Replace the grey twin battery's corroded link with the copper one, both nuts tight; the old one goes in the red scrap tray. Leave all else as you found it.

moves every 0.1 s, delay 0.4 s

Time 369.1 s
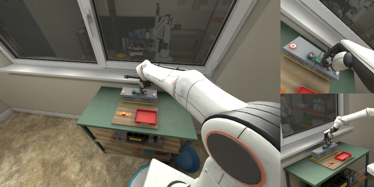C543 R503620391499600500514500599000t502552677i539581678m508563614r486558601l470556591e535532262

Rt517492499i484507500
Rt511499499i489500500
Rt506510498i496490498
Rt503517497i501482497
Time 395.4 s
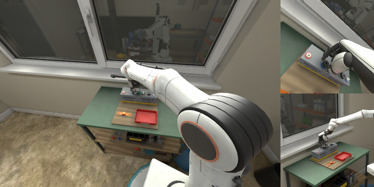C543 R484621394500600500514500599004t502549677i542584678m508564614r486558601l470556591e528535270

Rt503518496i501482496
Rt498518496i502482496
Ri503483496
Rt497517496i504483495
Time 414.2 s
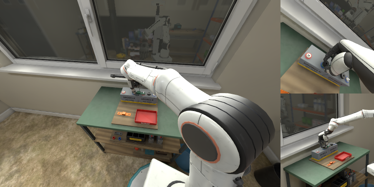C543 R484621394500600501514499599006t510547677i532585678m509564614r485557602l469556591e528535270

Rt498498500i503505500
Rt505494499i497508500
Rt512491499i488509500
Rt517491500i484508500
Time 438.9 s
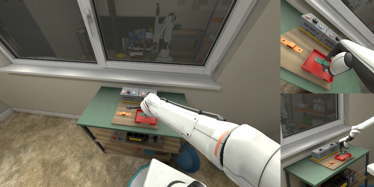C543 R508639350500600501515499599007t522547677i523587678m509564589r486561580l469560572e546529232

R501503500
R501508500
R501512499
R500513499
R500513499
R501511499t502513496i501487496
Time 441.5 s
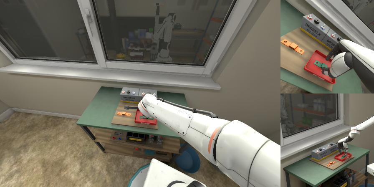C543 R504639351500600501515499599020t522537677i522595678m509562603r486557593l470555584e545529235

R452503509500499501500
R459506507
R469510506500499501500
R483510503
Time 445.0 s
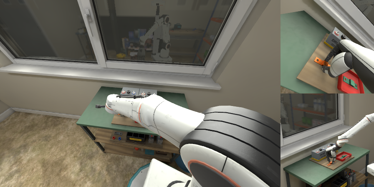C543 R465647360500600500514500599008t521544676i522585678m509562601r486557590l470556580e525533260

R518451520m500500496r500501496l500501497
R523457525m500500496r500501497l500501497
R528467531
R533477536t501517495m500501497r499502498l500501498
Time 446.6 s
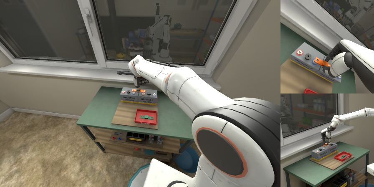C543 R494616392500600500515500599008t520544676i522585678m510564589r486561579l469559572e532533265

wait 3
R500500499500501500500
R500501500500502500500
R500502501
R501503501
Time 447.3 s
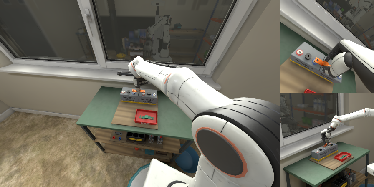C543 R494617392500600500515500599008t520544676i522585678m510564589r486561579l469559572e532533265

R501504500
R501504499
R500504498
R500504498
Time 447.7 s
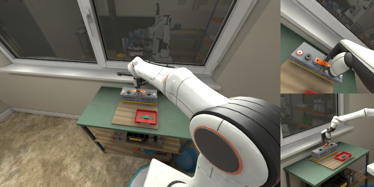C543 R494618393500600500517500599008t520544676i522585678m510564589r486561579l469559572e532533266

R501505499
R501504499
R501504499
R500504499
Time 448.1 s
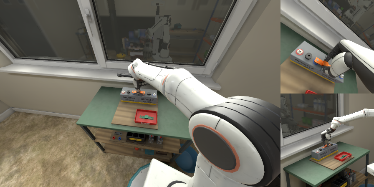C543 R494620393500600500517500599008t520544676i522585678m510564589r486561579l469559572e532534266

R500503499
R501499499
hold
R501499499
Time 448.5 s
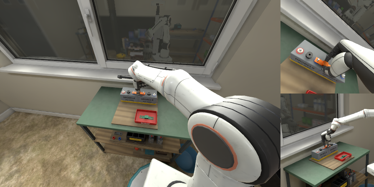C543 R494623393500600500517500599009t520544676i522585678m510564589r486561579l469559572e531534267

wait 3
R500498499t501514497i502487496
Rt501505499i501495499
Rt500499500i500501500
Rt500499500i500501500
Rt500498500i500502500
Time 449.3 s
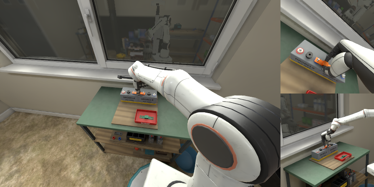C543 R494623393500600500517500599008t520544676i522585678m510564589r486561579l469559572e531534267

R501499499t500498500
Rt500495500i499506500m500500502r500499501l500499501
Rt501495500i499508500m500499507r500498506l500498505
Rt501497500m500499505r500498505l501496506
Rt501502500i500501499m499499509r500498509l501498507
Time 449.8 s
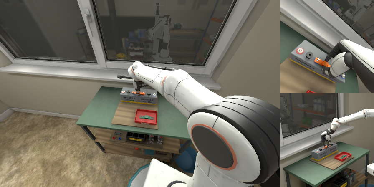C543 R494623393500600500517500599012t520542676i522587678m510564589r486561579l469559572e531534267

R501496499t501499500i500502499m499501506r500500506
R501492499i500502500m499502506r500500505l501500503
R501488499m500500503r500500503l501500502
R500486499m500500503r500500503l500500502
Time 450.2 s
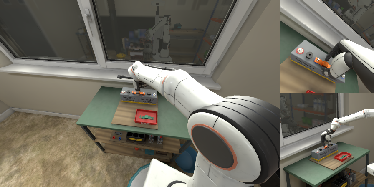C543 R494623393500600500517500599020t521537676i521595678m510563595r486559585l469556577e531534267

R492484500r500499502l500500503
R482485501m500500503r500499502
R469490503500499500500l501500502
R460496504500498500500m500499502
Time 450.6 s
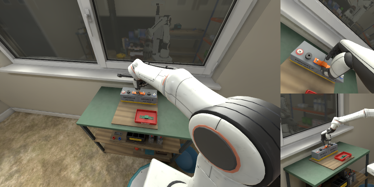C543 R494619393500600500517500599023t521536676i522598678m509563602r486558591l470556581e532534266

R460503503
R470507502
R483507501
R494504500501499501500
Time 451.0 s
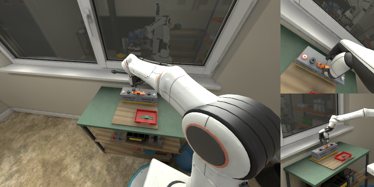C543 R484614394500600500516500599022t521536676i522598678m509562605r486557594l470556584e529534268

hold
hold
hold
hold
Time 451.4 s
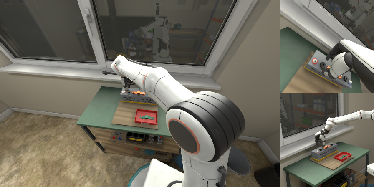C543 R473617396500600500515500599022t522536676i522597678m509562605r486557594l470556585e524538273

R501502500i500498500
R501505500t500504499i500494499m500500499r500500499l500500499
R501509499t500501500i500498500m499500500r499500500l500499500
R500511499t500504500i500495499r500500499l500500499
R500511499t500499501i500501500m500500501r500500501l500500501
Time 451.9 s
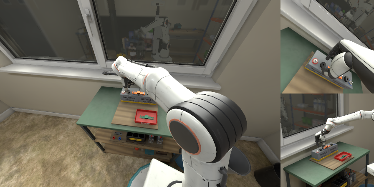C543 R473617396500600500514500599022t522536676i522597678m509562605r486557594l470556585e524537273

R501508499500500500500t500501500i500498500
R501503499t500504500i500497500
R501501499
Rt500504500i500496500
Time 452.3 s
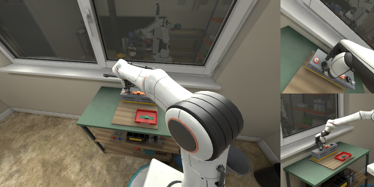C543 R473622396500600500514500599017t522539676i522593678m508562605r486557593l470555584e523538274

Rt500504500i500496500
Rt500499500
Rt500502499i500497499r500500499l501500499
Rt500508498i500492498m500500496r500500496l501501497
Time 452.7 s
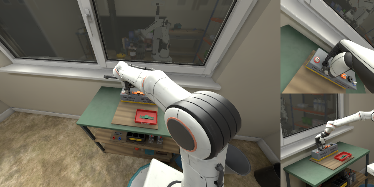C543 R473624396500600500514500599012t522542676i522591678m509562605r486557594l469555585e523538274

Rt501515496i501488496m500499495l501501496
R500498499t501515496i502488496r500500496l501501496
R500496499t501515496i502487496m500500495r500500496l501501496
R501493499m500500495r500500496
R501490499r500501496l500501497
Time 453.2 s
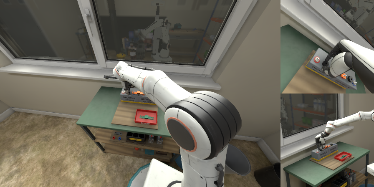C543 R473624396500600500514500599010t522543676i522588678m509562603r486557592l470556583e523538274

R502487499m500500496r500501496l500500497
R509482498m500500496r499501496l500501497
R517479497
R525486495m500501496r499501497l500501497
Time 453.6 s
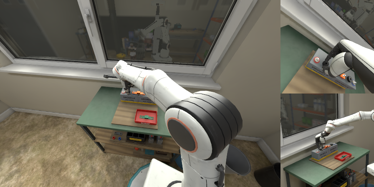C543 R473622396500600500514500599009t521544676i522588678m509561597r486557587l470557578e523538274

R527496495
R519503497
R507504498m500502498r500502498l500501499
hold
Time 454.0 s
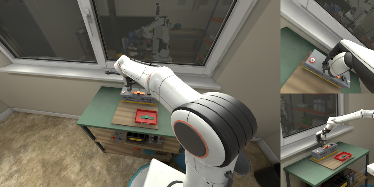C543 R478615395500600500514500599009t521544676i522588678m509561593r486558583l469558575e525536272

R500501499
hold
hold
hold
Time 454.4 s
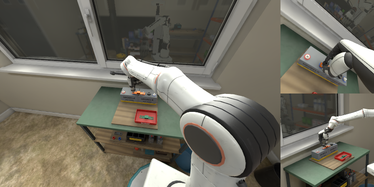C543 R484616394500600500514500599010t521544676i522588678m510564589r486560580l469559573e529535269

hold
R500499499
R500500499
R500502500
R501504500
R501505500
R501505499
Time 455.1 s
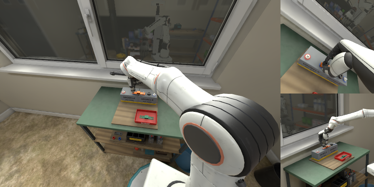C543 R484617394500600500514500599010t521544676i522588678m510564589r486560580l469560572e529535269

R500505499
R500505499
R501505499
R501503499
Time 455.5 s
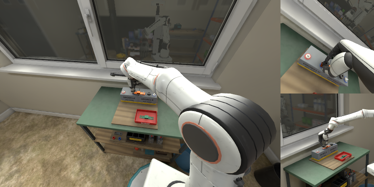C543 R484619394500600500514500599010t521544676i522588678m510564589r486560580l469560572e528535269

R500498499
hold
R500499499
hold
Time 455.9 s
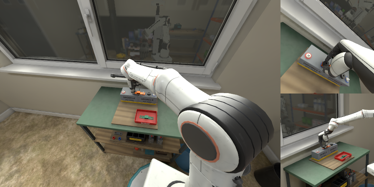C543 R484621394500600500514500599010t521545676i522588678m510564589r486560580l469560572e528535270

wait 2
Rt501511497i502490497m500500501r500500501l500500501
Rt500497500i500503500m500500503r500499503l500499502
Rt499495500i501505500m500499504l501499503
Rt493497500i506503500m500499504r500499503l501499503
R501499499t486502500i513498500m500500503r500500503
Rt483507500i516493500m500500503l500500502
Rt487510500i512491500r500500502
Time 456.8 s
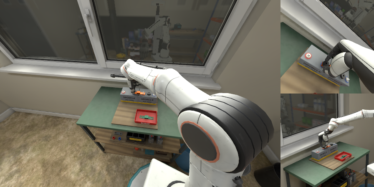C543 R484621394500600500514500599011t521544676i522589678m510564590r486560581l468560573e528535270

Rt497510500i504490499m500500502r500499502l501500502
Rt506513499i496487497
Rt512515498i493485496m500500501
Rt514510499i494490497m500500501r500500501
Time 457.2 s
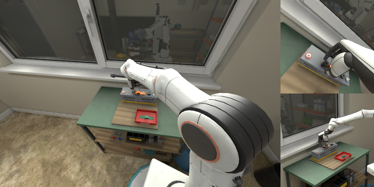C543 R484621394500600500514500599011t507543676i535589678m510564595r486559585l469559576e528535270

hold
Rt514509498i494491496m500500501l500500501
Rt514510497i493490495r500500501
Rt515511496i493490495
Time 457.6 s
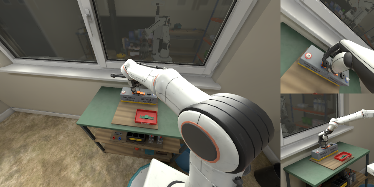C543 R484621394500600500514500599000t504552676i538580677m510564597r486558587l469558578e528535270

Rt515512496i493489495m500500501
Rt515514496i493487495
Rt514515495i494486495
Rt512517495
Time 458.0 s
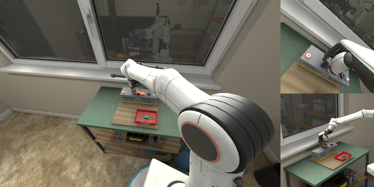C543 R484621394500600500514500599003t507549677i535583678m510564598r486558588l469558579e528535270

Rt504500499i497501499
Rt502498499i499503499
Rt501497499i500504499
Rt497498500i504502500
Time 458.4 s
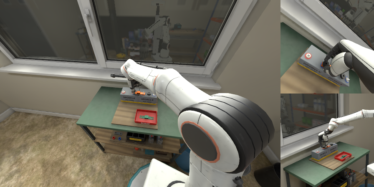C543 R484621394500600500514500599010t516544677i525588678m510563598r486558588l469558579e528535270

Rt489501500i510499500
Rt483506500i515494500
Rt484510500i514491500
Rt493510500i508491500
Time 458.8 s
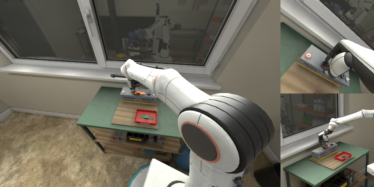C543 R484621394500600500514500599015t520541676i522591677m510564599r486558588l469558579e528535270

Rt503512499i499489498
Rt511514498i493486496
Rt512515498i492486496
Rt514510499i494489497
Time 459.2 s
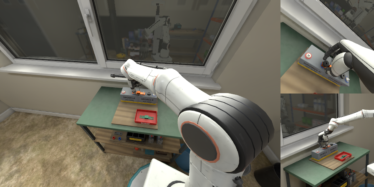C543 R484621394500600500514500599009t504545676i538587678m510564599r486558588l469558579e528535270

Ri495490496
Rt515510497i494490495
Rt515512496i493489494
Rt515513496i492488495
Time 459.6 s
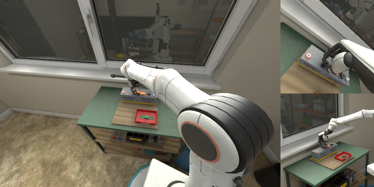C543 R483621394500600500514500599000t503551676i537581678m510564599r486558588l469558579e528535270

Rt514514495i493487495
Rt513516495i495486495
Ri497485495
Rt509517494
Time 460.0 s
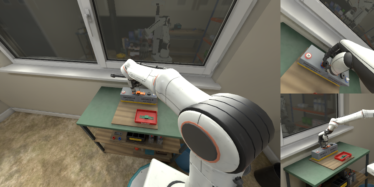C543 R484621394500600500514500599006t510547677i533585678m510564599r486558588l469558579e528535270

Rt501498499i498503500
Rt500495499i499505500
Rt497496500i501505500
Rt491499500i507501500
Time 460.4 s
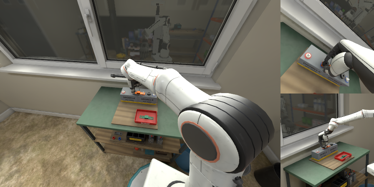C543 R484621394500600500514500599010t520544677i524587678m510564599r486558588l469558579e528535270

Rt485504500i514496500
Rt483509500i516492500
Rt489510500i511491500
Rt499511499i502490498
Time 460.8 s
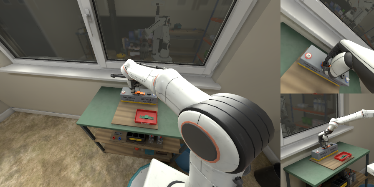C543 R484621394500600500514500599016t521541676i523592678m510564599r486558588l469558579e528535270

Rt508513499i495487497
Rt512515498i492485495
Rt513509499i494490497
Rt513509499
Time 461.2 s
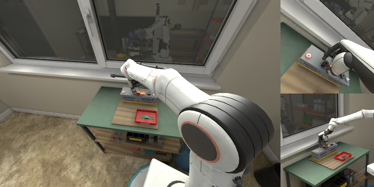C543 R484621394500600500514500599006t502547676i540585678m510564599r486558588l469558579e528535270

Rt514509498i494491496
Rt514510497i493490495
Rt515511496i492490495
Rt515513496i493488495
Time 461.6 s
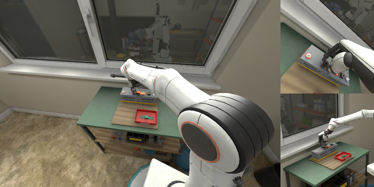C543 R483621394500600500514500599000t504552676i537580678m510564599r486558588l469558579e528535270

Rt514514495i494487495
Rt513516495i495486495
Rt511517495
Rt504500499i498501499
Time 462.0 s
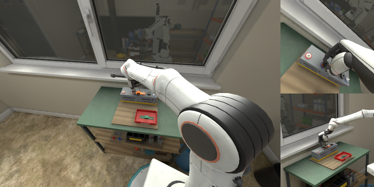C543 R484621394500600500514500599006t510547677i532585678m510564599r486558588l469558579e528535270

Rt502497499i500504499
Rt500496499i500504499
Rt495498500i505502500
Rt487502500i511498500
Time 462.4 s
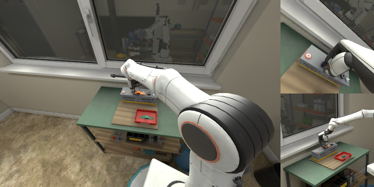C543 R484621394500600500514500599011t519544677i522588678m510564599r486558588l469558579e528535270

Rt483507500i516493500
Rt485510500i514491500
Rt494510500i506491500
Rt505512499i497488498
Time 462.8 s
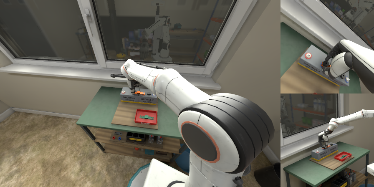C543 R484621394500600500514500599016t519540676i523592677m510564599r486558588l469558579e528535270

Rt512515498i493485496
Rt514510499i493489496
Rt514509499
Ri494490496
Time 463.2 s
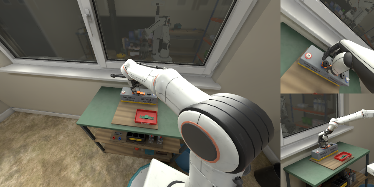C543 R484621394500600500514500599003t501549676i541583678m510564599r486558588l469558579e528535270

Rt515510497i494489495
Rt515511497i493489495
Rt516512496i492488495
Rt516514495i493487494
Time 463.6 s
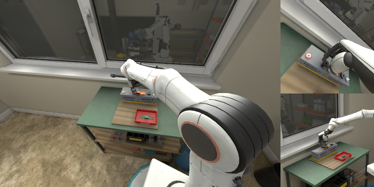C543 R484621394500600500514500599001t505551677i537582678m510564599r486558588l469558579e528535270

Ri494486495
Rt511517495
Rt502500500i496500500
Rt500498500i498503500
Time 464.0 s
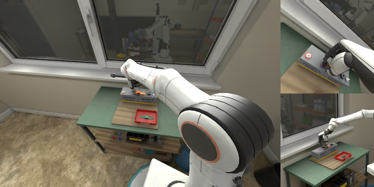C543 R484621394500600500514500599008t511545677i531586678m510564599r486558588l469558579e528535270

Rt499496499i499504499
Rt497497499i503503499
Rt491500500i510500500
Rt484505500i515496500
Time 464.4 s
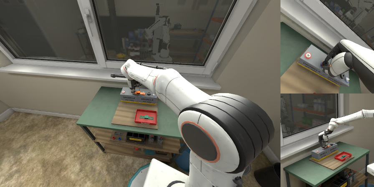C543 R484621394500600500514500599011t521544677i522588678m510564599r486558588l469558579e528535270

Rt483509500i515491500
Rt490510500i509491500
Rt501511500i500489499
Rt510514499i494486497
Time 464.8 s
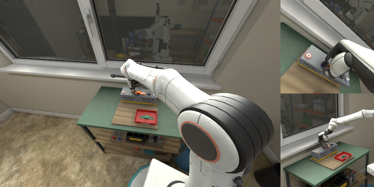C543 R484621394500600500514500599016t517540676i526592677m510564599r486558588l469558579e528535270

Rt513515497i493486495
Rt514509499i495490497
Rt514509498i495491496
Rt515509498i494491496
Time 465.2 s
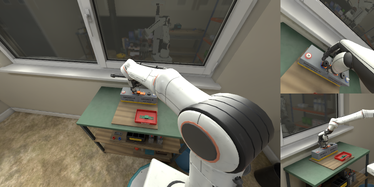C543 R484621394500600500514500599000t502551677i540581677m510564599r486558588l469558579e528535270

Rt514510497i492490495
Rt514512496i492489495
Rt515513496i493488495
Rt514515495i494487495
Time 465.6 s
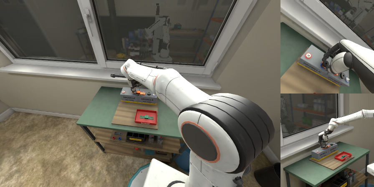C543 R484621394500600500514500599000t506551677i537581678m510564599r486558588l469558579e528535270

Rt513516495i496486495
Ri498485495
Rt503499499i498502499
Rt501496499i499505499
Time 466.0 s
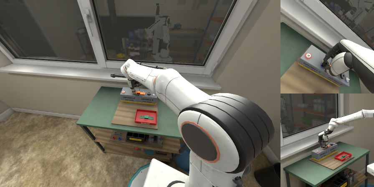C543 R484621394500600500514500599008t513546677i529586678m510564599r486558588l469558579e528535270

Rt500496499i501504499
Rt493498500i506502500
Rt487503500i513497500
Rt483508500i516493500
